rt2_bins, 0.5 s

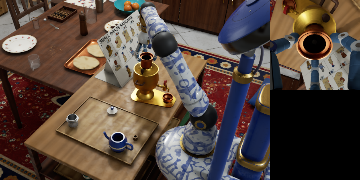R 454 -266 260, 0 1 -100, 100 9 0, 67, tips 0 -43 147, 36 21 147, -35 20 146. Base. Camera -138 959 1209, 36 -67 -65, -88 -48 0

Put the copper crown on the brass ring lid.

0 128 128 124 128 128 127 161 128 122 129 136 133 131 120 133 131 128 128 128
